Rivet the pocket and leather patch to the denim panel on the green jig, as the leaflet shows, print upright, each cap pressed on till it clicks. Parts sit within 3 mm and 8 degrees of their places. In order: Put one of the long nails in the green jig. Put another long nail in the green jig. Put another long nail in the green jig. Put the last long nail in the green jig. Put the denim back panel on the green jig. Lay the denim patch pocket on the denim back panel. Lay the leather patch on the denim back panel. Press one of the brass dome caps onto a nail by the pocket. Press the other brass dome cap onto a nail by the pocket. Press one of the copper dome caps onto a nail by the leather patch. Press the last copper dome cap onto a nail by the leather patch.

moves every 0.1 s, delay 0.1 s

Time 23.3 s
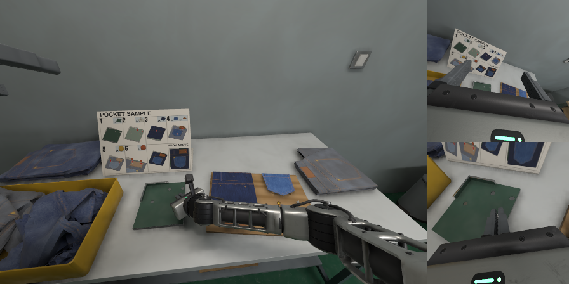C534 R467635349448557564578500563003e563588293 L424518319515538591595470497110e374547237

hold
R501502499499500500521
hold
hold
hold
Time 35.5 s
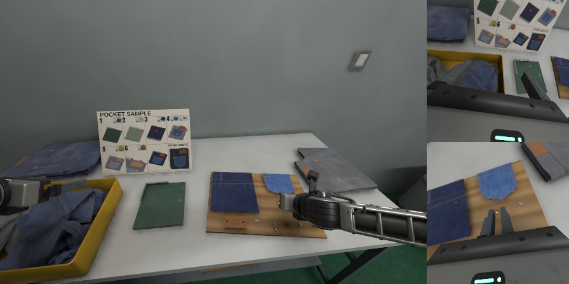C534 R570625339509572569599501486014e622558266 L397588326507561579600500492110e372545214

R528501494498506500500
R516501497
R505501499500501500500
hold
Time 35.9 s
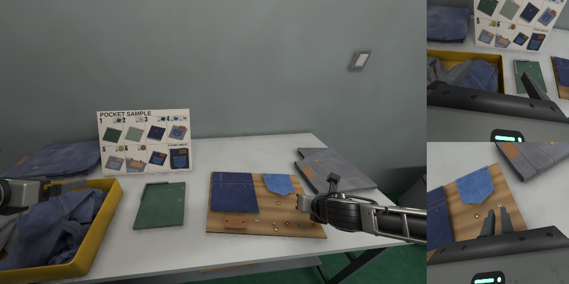C534 R582626336515573566597500477014e625551262 L397588326507561579600500492110e372545214

R500500500
R500501502
R502509509
R504518517
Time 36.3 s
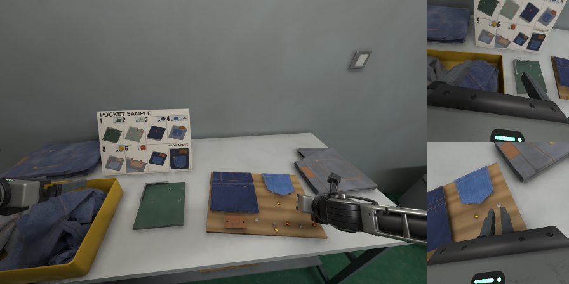C534 R582626337515573566597500477014e625552262 L397588326507561579600500492110e372545214

R505522520
R504520518
R503515513
R502511509
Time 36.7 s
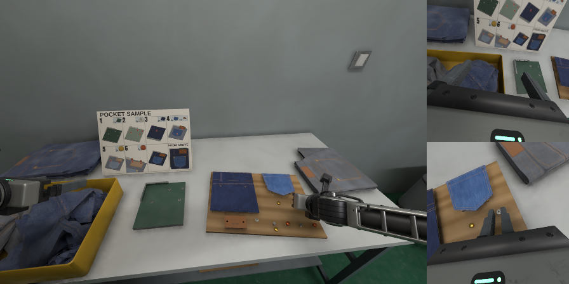C534 R584634344515573566597500477014e622558265 L397588326507561579600500492110e372545214

R501506505
hold
hold
R500499499500500500493
